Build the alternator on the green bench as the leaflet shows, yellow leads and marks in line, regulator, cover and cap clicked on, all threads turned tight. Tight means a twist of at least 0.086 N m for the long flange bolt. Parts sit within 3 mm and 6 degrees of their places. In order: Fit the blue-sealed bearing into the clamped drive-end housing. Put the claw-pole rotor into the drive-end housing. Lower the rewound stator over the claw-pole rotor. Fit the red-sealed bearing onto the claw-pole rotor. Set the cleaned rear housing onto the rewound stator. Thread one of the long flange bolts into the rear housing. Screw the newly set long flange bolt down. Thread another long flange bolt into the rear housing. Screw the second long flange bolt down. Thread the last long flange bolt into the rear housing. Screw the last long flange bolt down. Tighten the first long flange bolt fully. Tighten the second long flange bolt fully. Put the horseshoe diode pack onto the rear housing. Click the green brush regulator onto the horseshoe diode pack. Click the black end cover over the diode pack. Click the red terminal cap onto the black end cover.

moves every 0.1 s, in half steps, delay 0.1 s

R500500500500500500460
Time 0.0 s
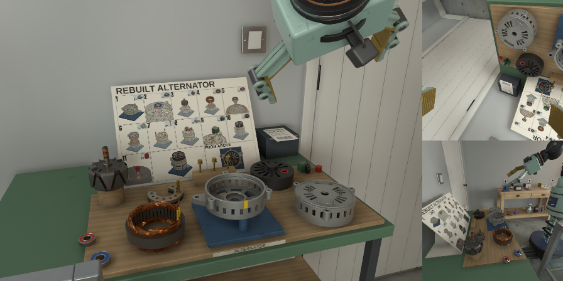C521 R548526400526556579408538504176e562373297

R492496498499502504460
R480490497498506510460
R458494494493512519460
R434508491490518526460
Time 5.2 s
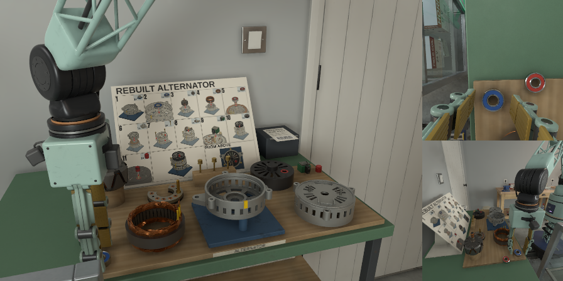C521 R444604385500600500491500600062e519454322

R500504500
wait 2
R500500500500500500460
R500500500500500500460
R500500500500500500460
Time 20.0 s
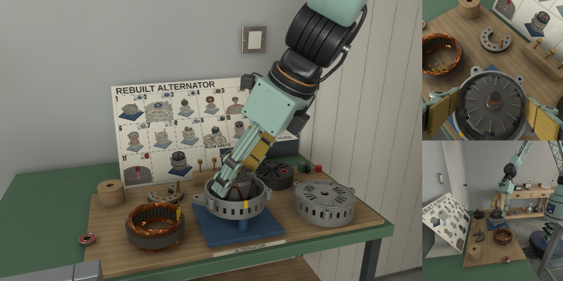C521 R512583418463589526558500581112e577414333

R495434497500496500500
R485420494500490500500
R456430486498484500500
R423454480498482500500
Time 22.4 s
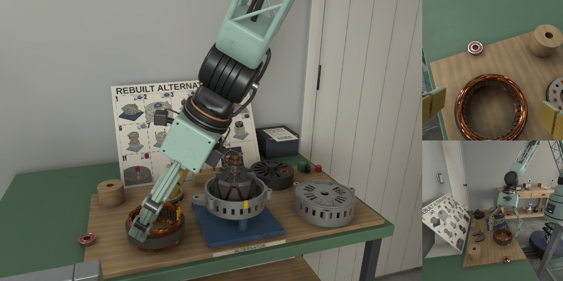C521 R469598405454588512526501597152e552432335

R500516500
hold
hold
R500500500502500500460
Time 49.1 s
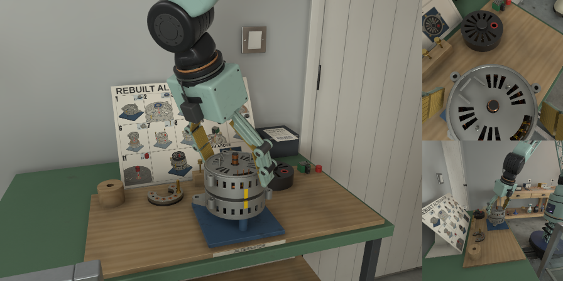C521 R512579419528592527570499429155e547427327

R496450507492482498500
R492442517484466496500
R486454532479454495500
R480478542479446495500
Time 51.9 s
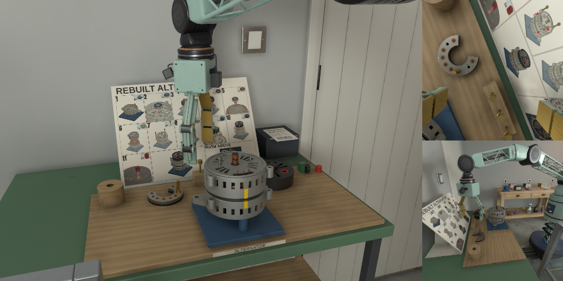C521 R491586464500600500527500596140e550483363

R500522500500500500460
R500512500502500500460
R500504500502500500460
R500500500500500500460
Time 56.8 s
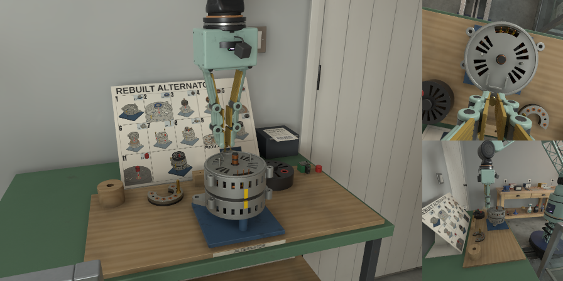C521 R507568437500600500405500468010e562434344

R500510500
hold
hold
R498502500500534500500
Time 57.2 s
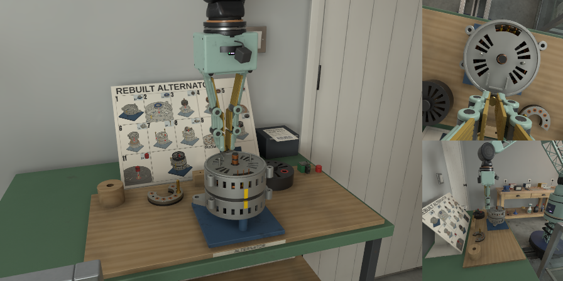C521 R507569437500600500405500468010e562435345

R498502500500570500500
R498502500500580500500
R500502500500580500500
R500502500500582500500
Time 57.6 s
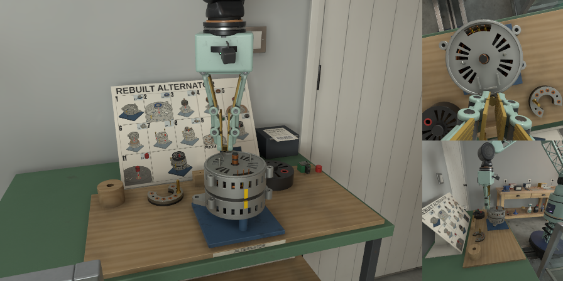C521 R507569437500600500401500516010e562435344

R500502500500582500500
R498502500500582500500
R500502500500582500500
R500502500500582500500
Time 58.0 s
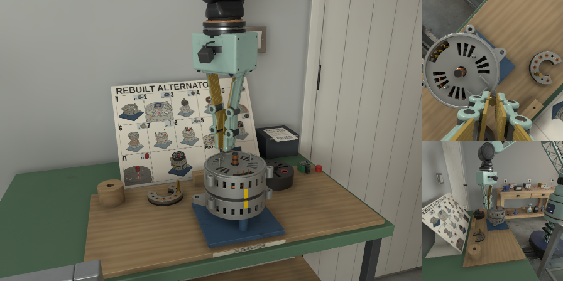C521 R507569437500600500430500571010e562435344

R500502500500582500500
R500502500500582500500
R500502498500582500500
R500502498500582500500
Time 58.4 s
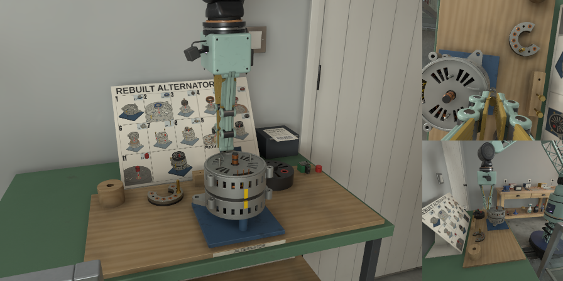C521 R507569437500600500485500599010e562435345

R500502498500580500500
R500502498500580500500
R500502498500582500500
R500502498500582500500
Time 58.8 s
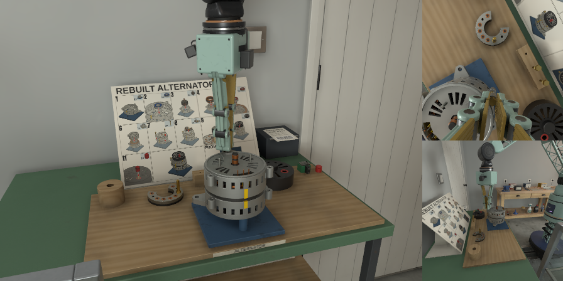C521 R507569437500600501545499589010e562435344

R500502498500582500500
R500502498500582500500
R500502498500582502500
R500502498500580502500
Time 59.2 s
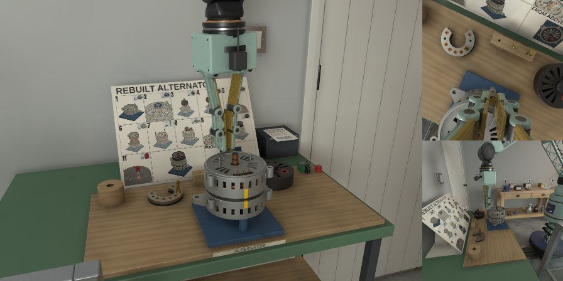C521 R507569437500600501589499545010e561435344

R500502498500580500500
R499502498498582500500
R499502498500582500500
R500502498500580502500
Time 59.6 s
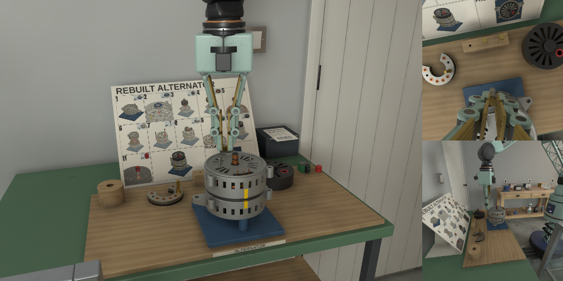C521 R507569437500600501599500484010e561435344

R500502498500580502500
R500502498498582501500
R499502498498582500500
R499502498500580500500
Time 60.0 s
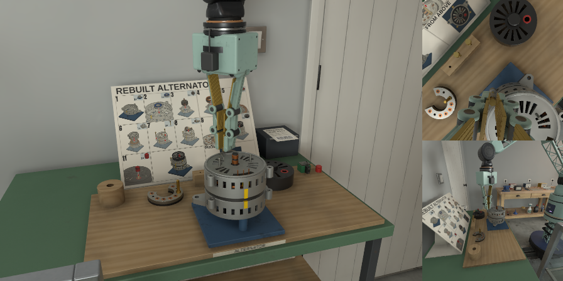C521 R507569437500600501571500430010e562435344

R499502498500580500500
R499502498500580502500
R498502500500582502500
R498502500500582502500
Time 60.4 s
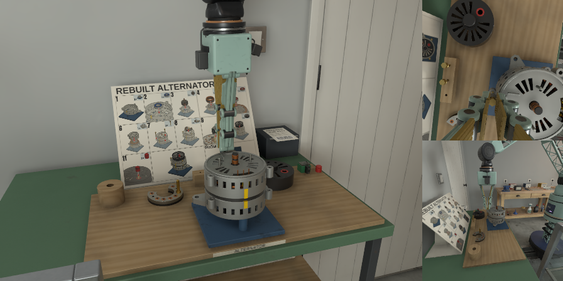C521 R507569437500600501517501401010e562435344

R498502500500580500500
R498502500500580500500
R498502500500580502500
R498502500500582502500
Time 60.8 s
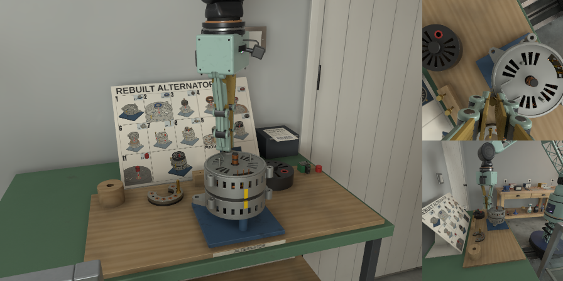C521 R507569437501600501456501410010e561435344

R498502500500564500500
R498502500500528500500
hold
R498502500500500502500
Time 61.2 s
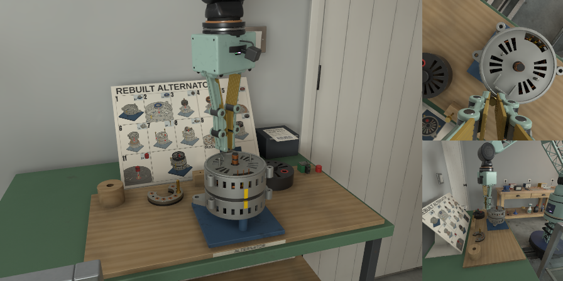C521 R507569437500600500427501432010e561435344

hold
hold
R498502500500500500511
hold
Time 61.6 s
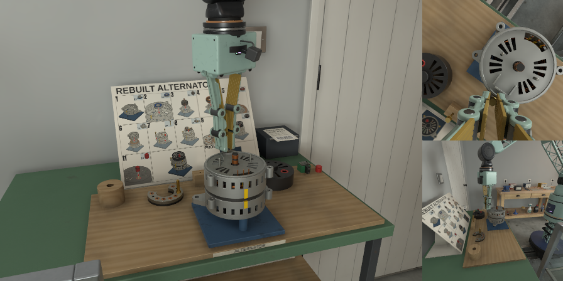C521 R507569437500600500426500432010e562435345

hold
hold
R500500500500480500500
R500500500500448500500
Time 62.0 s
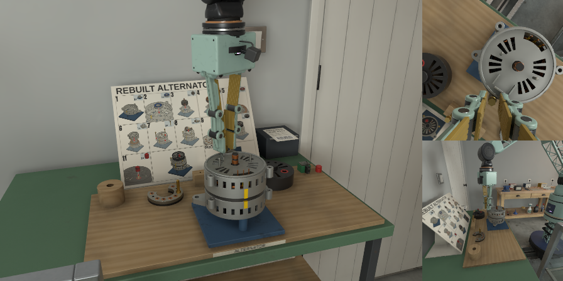C521 R507570437500600500428500431022e561436344

R502500500500426500500
R502500500500420500500
R500498500500418500500
R500498500500418500500
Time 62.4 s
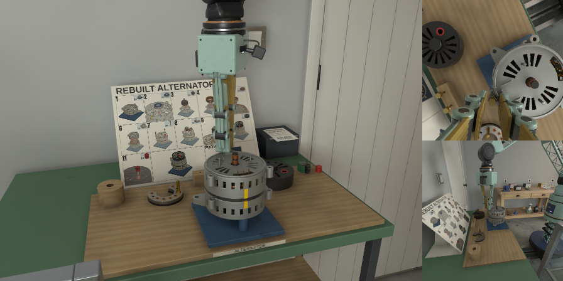C521 R507569437500600500475501403022e562435344

R500500500500420500500
R500500500500422500500
R500500500500420500500
R500498500500420500500
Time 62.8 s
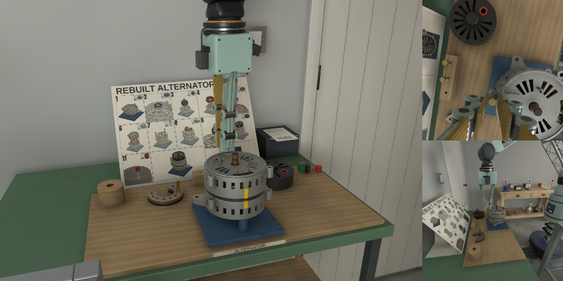C521 R507569437500600501536501407022e562435344

R500500500498420500500
R500500500500420498500
R500502500500420500500
R500498500500422500500
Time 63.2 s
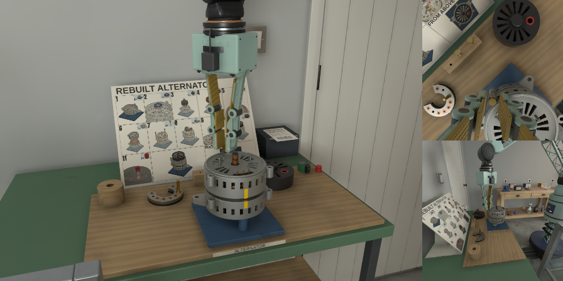C521 R507569437500600501584500445022e562435344

R501500502500422500500
R498500500500420500500
R500500500500420500500
R500500500500420500500
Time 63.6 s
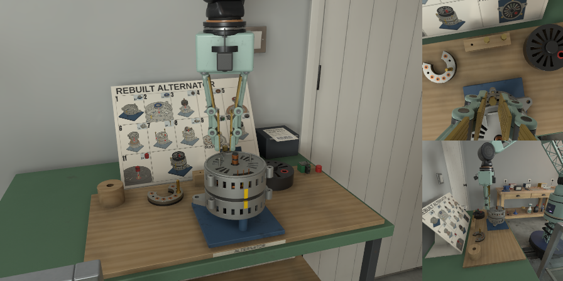C521 R507569437500600500600500504022e562435344

R500500500500420500500
R500500500500420500500
R500500500500420498500
R500500500500420498500
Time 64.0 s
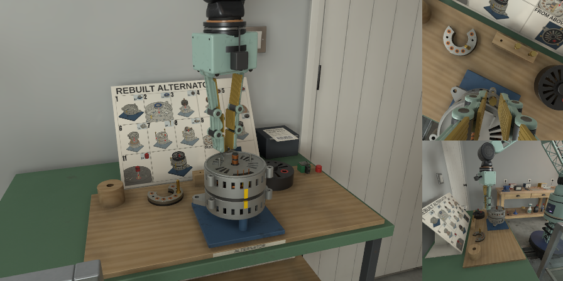C521 R507569437500600500579500561022e562435345

R498500500500420500500
R500500500500420500500
R502500500500420500500
R500500500500420500500
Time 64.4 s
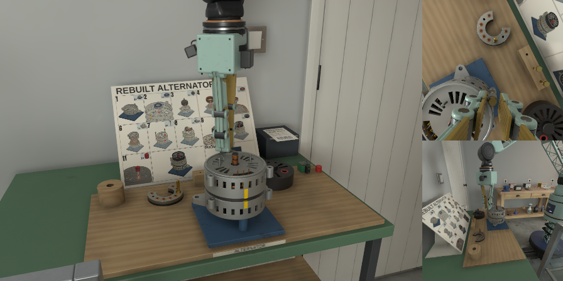C521 R507569437500600500529500596022e562435344

R500500500500422500500
R500500500500422500500
R500500500500420500500
R500500500500420500500
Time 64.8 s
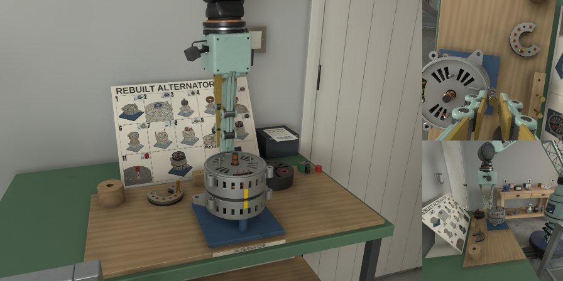C521 R507569437500600500468500595022e562435344

R500500500500420500500
R500500500500420500500
R500500500500420500500
R500500500500422500500
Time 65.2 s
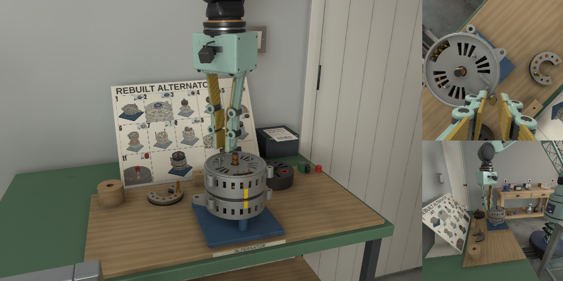C521 R507569437500600500419500559022e562435345

R500500500500446500500
R500500500500478500500
hold
hold
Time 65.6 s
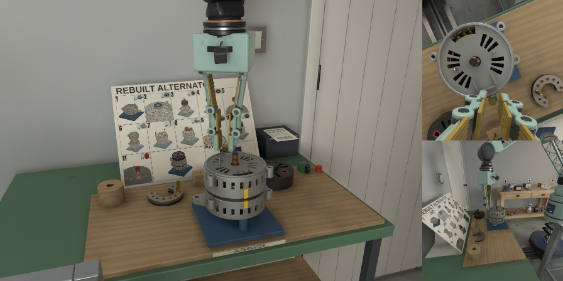C521 R507569437500600500404500529022e562435345

R500500500500500500478
hold
hold
hold
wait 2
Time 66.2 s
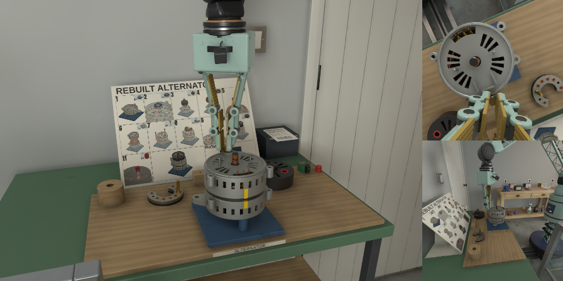C521 R507569437500600500404500529011e562435345

R500500500500512500500
R500500500500542500500
R500500500500568500500
R500500500500578500500
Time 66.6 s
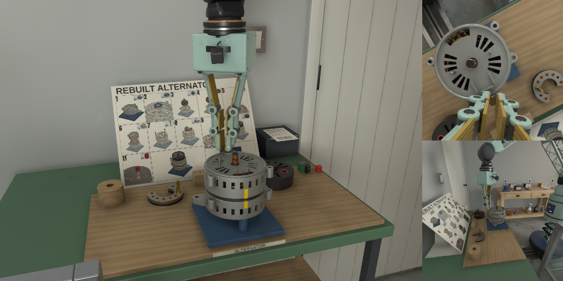C521 R507569437500600500410500543010e562435345

R500500500500580500500
R500500500500580500500
R500500500500580500500
R500500500500580500500
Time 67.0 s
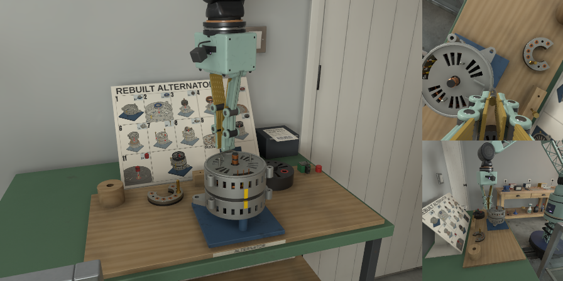C521 R507569437500600500451500587010e562435345

R500500500500580500500
R500500500500580500500
R500500500500580500500
R500500500500580500500
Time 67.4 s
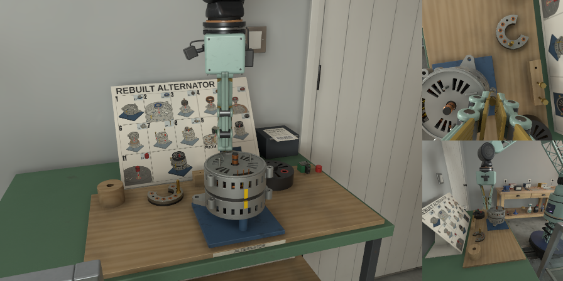C521 R507569437500600500511500599010e562435345

R500500498500580500500
R500500498500580500500
R500500498500580500500
R500500498500580500500
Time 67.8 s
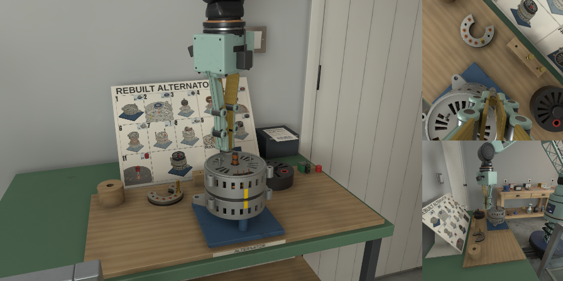C521 R507569437500600500567500575010e562435345

R500500498500580500500
R500500498500580500500
R500500498500580500500
R500500498500580500500
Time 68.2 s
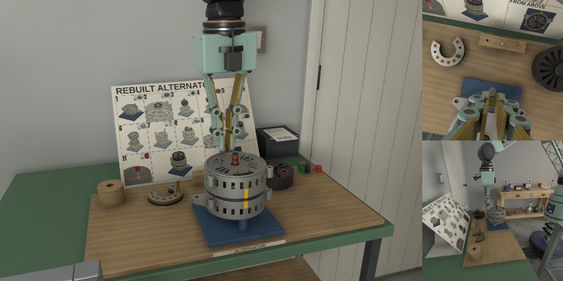C521 R507569437500600501598500522010e562435344

R500500498500580500500
R500500498500580500500
R500500498500580502500
R500500498500578502500
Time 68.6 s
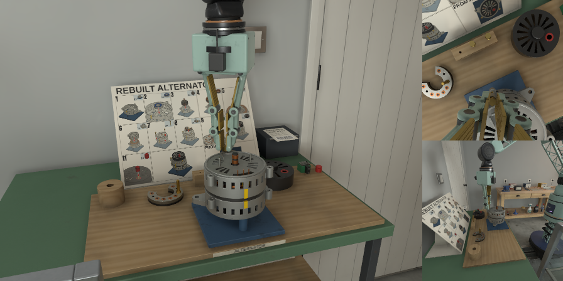C521 R507569437500600500592500461010e561435344

R500500498500578500500
R499500498500580500500
R498500500500580500500
R500500500500580500500
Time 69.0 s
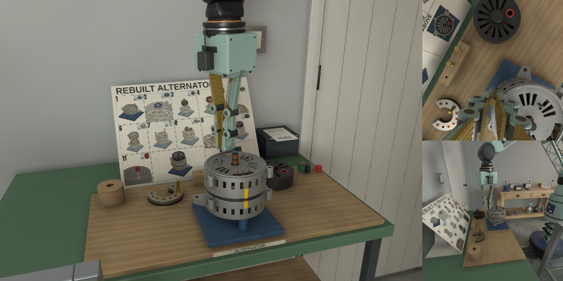C521 R507569437500600501553500415010e562435344

R500500500500580502500
R500500500500580502500
R498500500500580500500
R498500500500580500500
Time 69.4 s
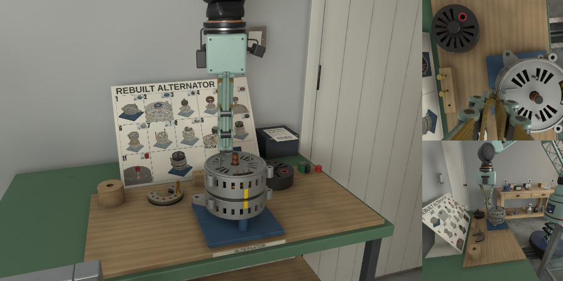C521 R507569437500600500493500400010e562435345

R498500500500580500500
R500500500500580500500
R500500500500564500500
R500500500500532502500
